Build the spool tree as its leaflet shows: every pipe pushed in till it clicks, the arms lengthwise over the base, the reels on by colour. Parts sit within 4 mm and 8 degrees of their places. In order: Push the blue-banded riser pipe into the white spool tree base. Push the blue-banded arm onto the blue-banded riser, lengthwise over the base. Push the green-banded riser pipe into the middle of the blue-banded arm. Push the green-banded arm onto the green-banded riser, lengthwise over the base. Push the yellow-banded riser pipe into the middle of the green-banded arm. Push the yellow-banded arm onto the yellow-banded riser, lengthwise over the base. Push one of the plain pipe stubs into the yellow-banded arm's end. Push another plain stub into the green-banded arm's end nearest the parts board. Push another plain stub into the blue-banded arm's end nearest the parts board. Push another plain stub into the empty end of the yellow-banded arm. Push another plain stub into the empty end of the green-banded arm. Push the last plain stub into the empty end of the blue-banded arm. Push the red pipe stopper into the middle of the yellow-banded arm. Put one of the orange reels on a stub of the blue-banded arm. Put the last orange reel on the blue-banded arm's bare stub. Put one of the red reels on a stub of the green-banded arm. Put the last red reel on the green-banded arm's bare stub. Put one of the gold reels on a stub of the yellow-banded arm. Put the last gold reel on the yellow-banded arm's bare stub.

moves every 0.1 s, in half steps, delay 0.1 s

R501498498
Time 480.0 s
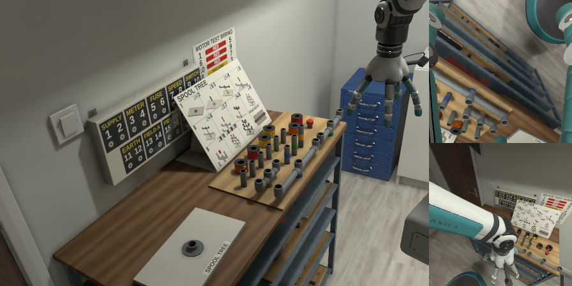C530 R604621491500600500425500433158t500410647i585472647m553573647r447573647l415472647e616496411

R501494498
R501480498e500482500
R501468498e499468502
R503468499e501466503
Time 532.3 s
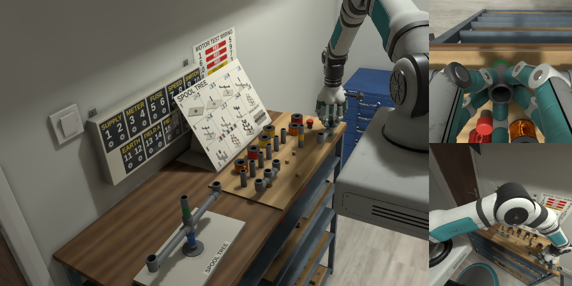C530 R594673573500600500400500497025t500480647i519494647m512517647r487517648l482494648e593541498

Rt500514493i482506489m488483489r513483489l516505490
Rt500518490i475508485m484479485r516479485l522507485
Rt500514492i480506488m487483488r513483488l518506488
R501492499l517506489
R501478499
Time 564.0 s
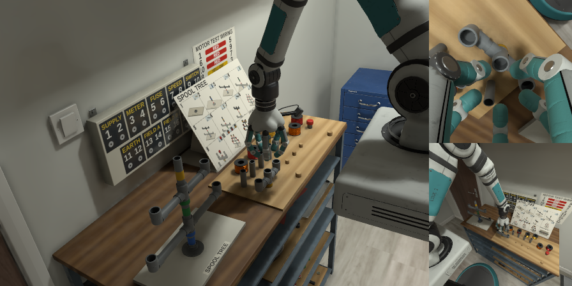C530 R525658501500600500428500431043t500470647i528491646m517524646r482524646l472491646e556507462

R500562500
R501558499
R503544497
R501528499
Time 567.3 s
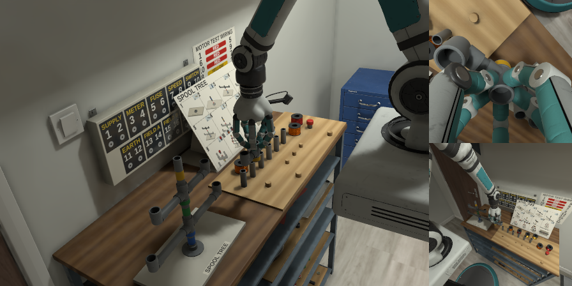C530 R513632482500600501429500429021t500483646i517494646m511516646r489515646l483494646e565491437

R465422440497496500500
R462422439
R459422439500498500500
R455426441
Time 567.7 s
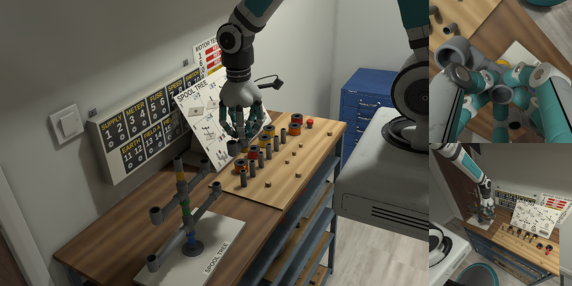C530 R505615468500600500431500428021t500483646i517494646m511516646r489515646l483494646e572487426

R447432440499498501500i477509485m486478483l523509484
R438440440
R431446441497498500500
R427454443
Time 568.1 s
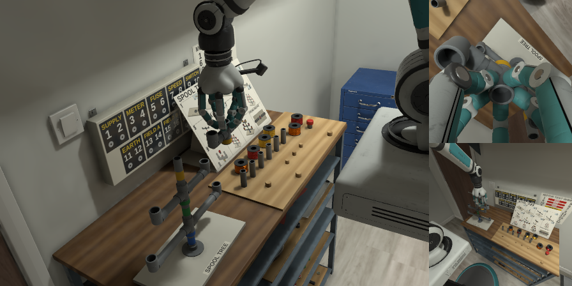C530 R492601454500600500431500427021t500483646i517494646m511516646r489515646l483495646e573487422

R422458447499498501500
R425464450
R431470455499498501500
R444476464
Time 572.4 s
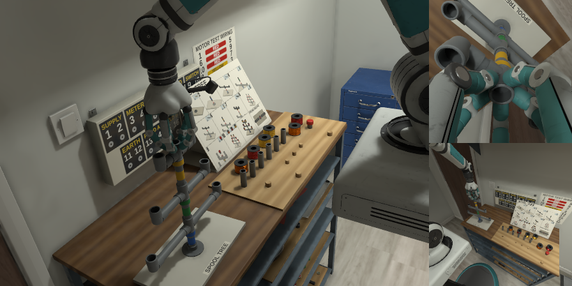C530 R467604438500600500432500427021t500483646i517494646m511516646r489515646l483494646e556492422

Rt500505498i493502497m496494497r504494497l507502497
Rt500499500i500500499m500500499r500501500l499500500
Ri500500499m500500499
Rt500500499i500500499m500500499r500500499l500500499
Rt500500499i500500499m500500499r500500499l500500499
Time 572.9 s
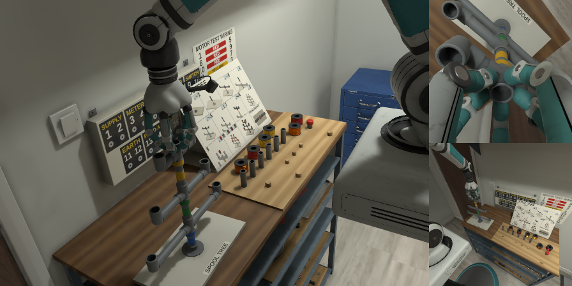C530 R467603438499600500432500427025t500481647i519493646m512517646r488517647l481494647e556492422

Rt500497499i502499499m501502499r498501499l498499499
Ri503499500m502502500r498502500l497499500
Rr498502500
Rt500498500r499501500
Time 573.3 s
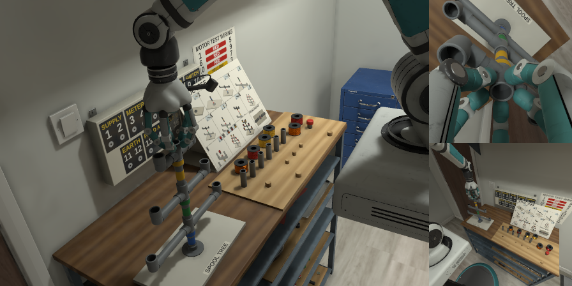C530 R467603438500600500432500427029t500478646i521493645m514519646r487518646l479493646e556492422

Rm500500501
Rt500499500l499500500
Rt500499501i501500501
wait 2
R504482502t500497500i502500500m502502499r498502500l497499500
R506468500m502502500
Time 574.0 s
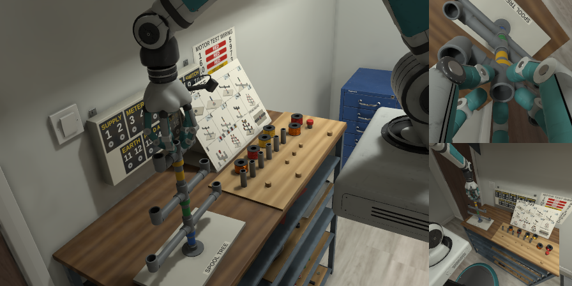C530 R467602438500600500432500427032t500476647i523492647m514519647r486519646l477493646e557492421

R514460500
R530464499
R554478499500504500500
R579496500500510500500
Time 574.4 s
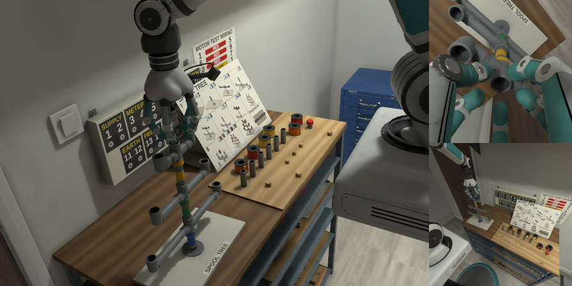C530 R471595438499600500432500427037t500473647i525492647m516521647r485521646l475492646e564489420

R594516513500512500500
R595530528499514499500
R582546546499518499500
R566556561500520500500
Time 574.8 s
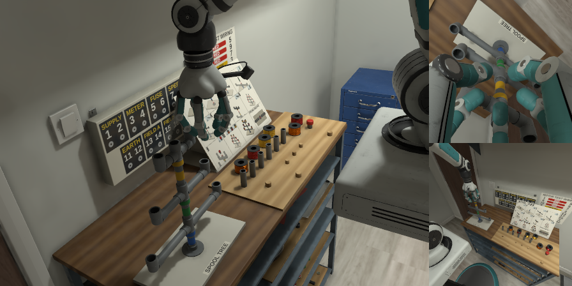C530 R492602443499600500423499436037t500473647i525492647m516521647r485521646l475492646e576486419

R549564572500520500500
R534566577501520499500
R523566583501522499500
R519568584501522499500
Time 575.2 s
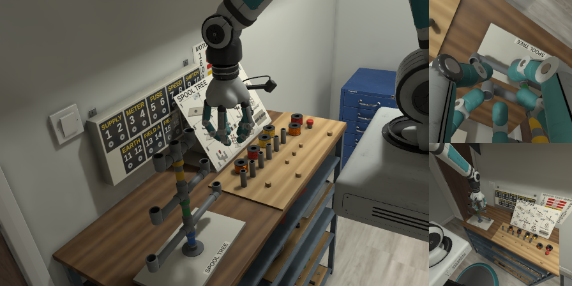C530 R500614458500600500415499447037t500473647i525492647m516521647r484521646l475492646e570488426

R514568585500522500500
R512568585500522500500
R513568584503522500500
R512566582503520500500
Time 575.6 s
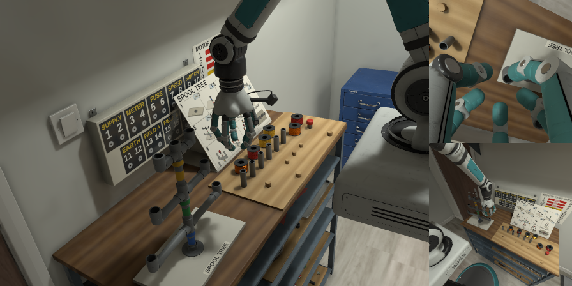C530 R503630476500600499407500462037t500473647i525492647m516521647r484521646l475492646e559494439

R512566582503518500500
R512566582501516501500
R512562577501514501500
R509554568503512500500
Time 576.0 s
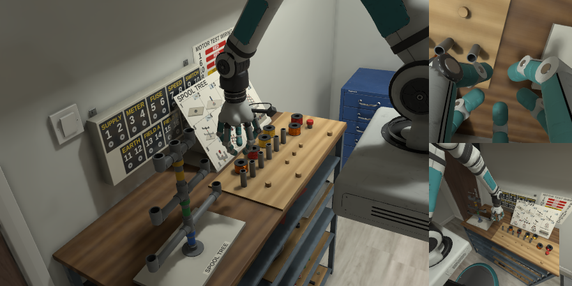C530 R505647496500600499403500477037t500473647i525492647m516521647r484521646l475492646e552504453

R507540551503508500500
R505524531
R505510514
R503502503500500500500
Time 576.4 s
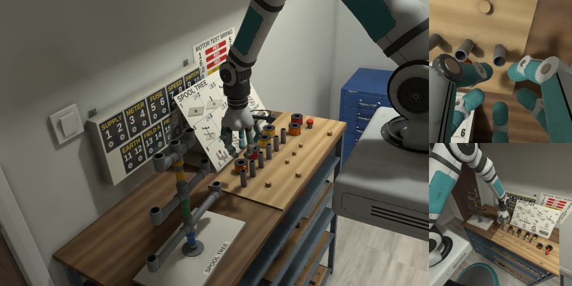C530 R506653504500600500402500480037t500473647i525492647m516521647r484521646l475492646e549510460

hold
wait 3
R501498499
hold
hold
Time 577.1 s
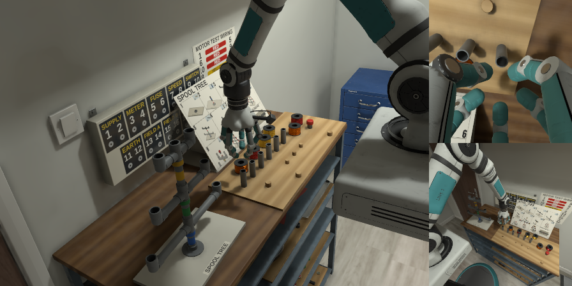C530 R506653504500600500402500480037t500473647i525492647m516521647r484521646l475492646e549510460

R501510499
R501526499
R501548499
R501564499
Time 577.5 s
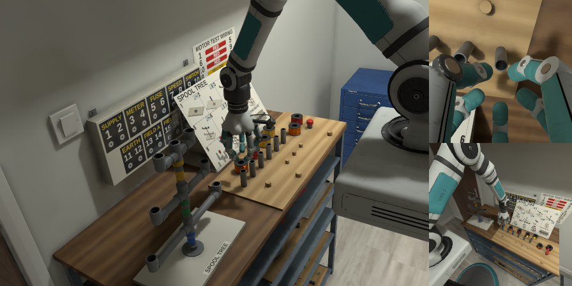C530 R506659504500600499402500480037t500473647i525492647m516521647r484521646l475492646e547513462

R501570499
R501566499
R503550500
R504532499
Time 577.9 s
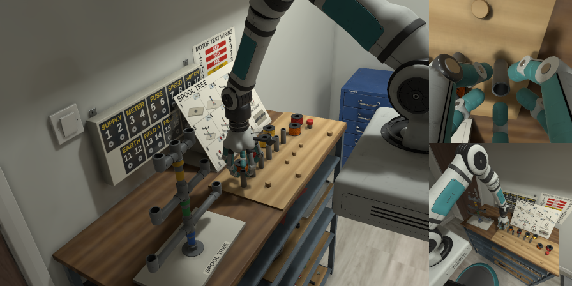C530 R506674504500600499402500480037t500473647i525492647m516521647r484521646l475492646e541523467

R504514499
R501504499
hold
hold
Rt500502500i498500500m498499500r501500500l501500500
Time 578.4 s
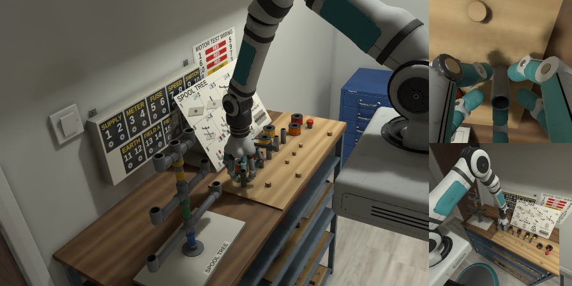C530 R506676504500600500402500480037t500474647i525492647m516521647r485521646l475492646e541524468

Rt500505500i495501500m497496500r503497500l504501500
Rm497496500
Rt500505500i495502500m497495500r502497500l504501500
Rt500505500i495502500m497495500r502496500l504502500
Rt500505500i495502500m497495500r502496500l504502500
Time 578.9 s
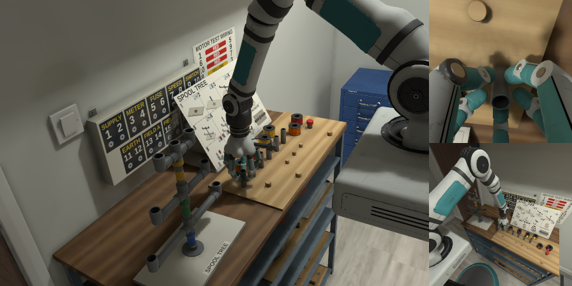C530 R506676504500600500402500480025t500480647i519494647m512516647r487518646l479493646e541524468

Rt500505500i495502500m496495500r502496500l504502500
Rt500505500i495502500m496495500r503496500l505501500
Rt500505500i495502500m497497499l505501500
Rt500500499i499500499m499499499r503496500l503501500
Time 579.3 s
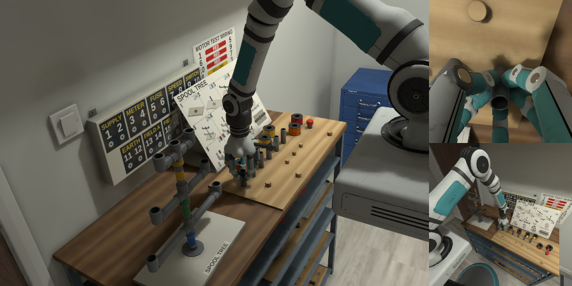C530 R506676504500600500402500480017t500484648i515495648m509513648r490514647l483495647e541524468

Rt500505497i493502496m495492495r504495497l506502497
Rt500512493i483506489m488483489r510487490l516505490
Rt500518489i476508483m484478483r513482484l522507484
Rt500514492i481507487m487482487r510486489l518506488
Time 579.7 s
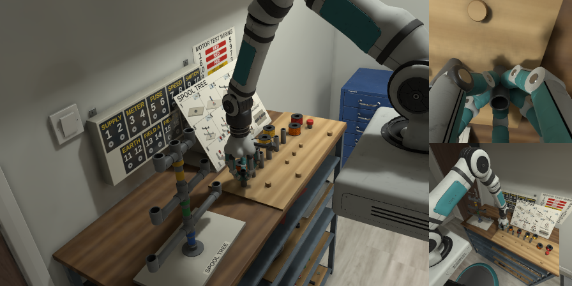C530 R506676504500600499402500480014t500485646i513495646m508512647r491513646l485495646e541524468

R503496500i481507488
R503484500m488482487l516507490
R503468500
R501452499500502500500
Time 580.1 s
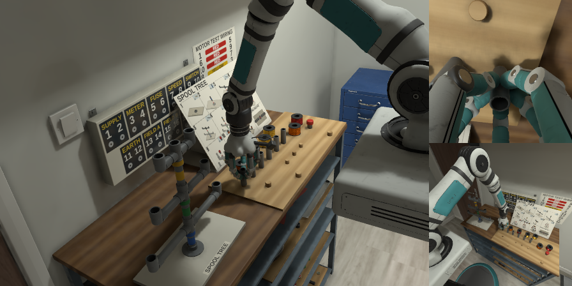C530 R506673504500600500402500480014t500485646i513495646m508512647r491513646l485495646e542522467

R500442494500504500500
R499424482500504500500
R498410469500506500500
R494406456500510500500t500514492i481508487m488481486r510484489l518507488
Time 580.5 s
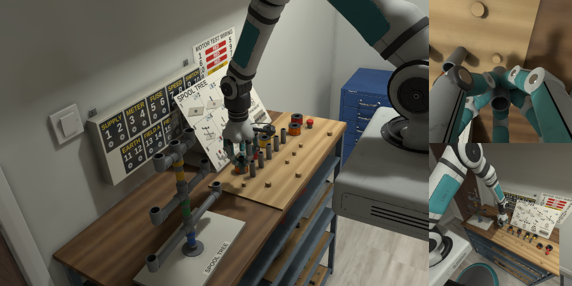C530 R505657500500600500401500484014t500485646i513495646m508512647r491513646l485495646e547510459

R493408446500512500500t500516490i479509485m487478483r512482486l520508486
R493408440499512499500t500518489i476509483m485476481r513480484l523509484
R492410439499512499500i475510482m484476480r514479484l524509483
R490410440500512500500
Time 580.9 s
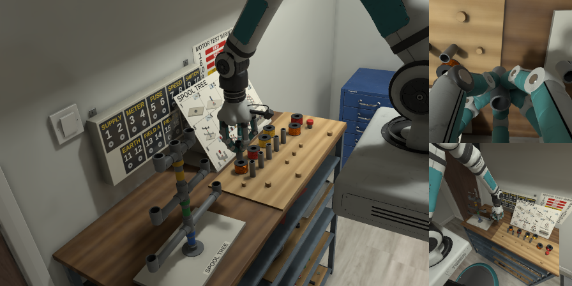C530 R503637488500600500400500493013t500486646i513495646m508512647r491513646l485495646e556498444

R492410439499514501500
R493410440497514500500
R493410440499514499500
R490410440499514499500
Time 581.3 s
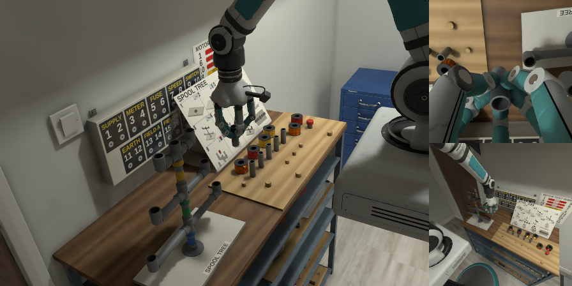C530 R501617474500600501400500503013t500486646i513495646m508512647r491513646l485495646e567489431

R486410442497514500500
R476414443497512500500
R463418444499512501500m485475480r513479483l523510483
R445426447500512500500
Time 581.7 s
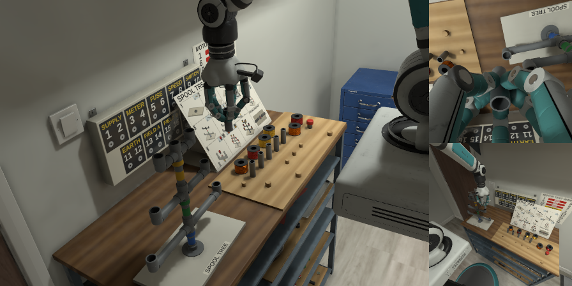C530 R496598461500600500401499513013t500486646i513495646m508512647r491513646l485495646e576486422

R431436453499510499500
R426452462497508500500
R427466472499508501500
R444478481
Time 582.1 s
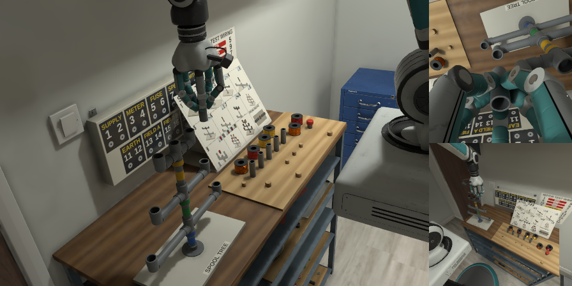C530 R479587452500600500402500520013t500486646i513495646m508512647r491513646l485495646e570487422

R465486489499502501500t500513493i483508488m490480486r509484489l516508489
R486492497i483508489m490481487r508485490l516508490
hold
hold
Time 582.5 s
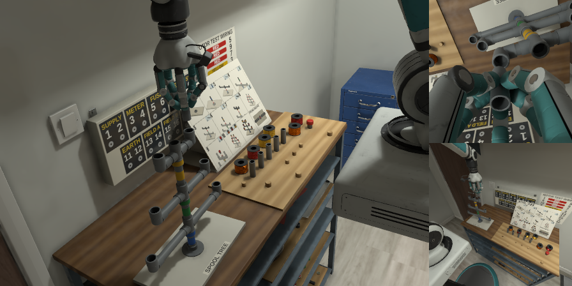C530 R474585451500600500402500521014t500485646i513496646m509512647r491513646l485495646e566488423

Rl516507489
hold
hold
R504498502
hold
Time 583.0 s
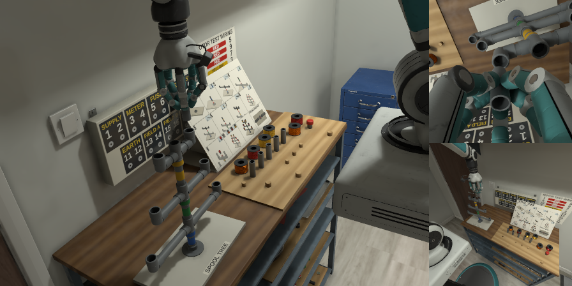C530 R474585451500600500402500521014t500485646i513496647m509512647r491513646l485495646e566488423

hold
R504498502
hold
R504506499497500500500
R504516499496500501500
R504524499494500503500
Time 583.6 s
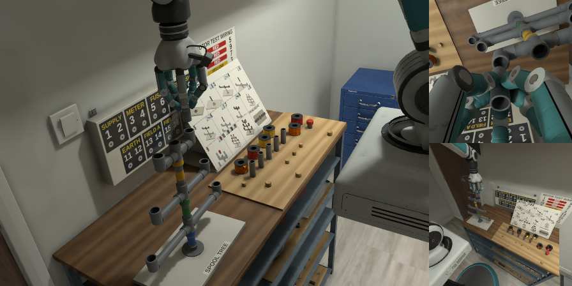C530 R474587450499600498402500521014t500485646i513496647m509512647r491513646l485495646e566489423

R504528499
R504524499
R503518500
R504512502
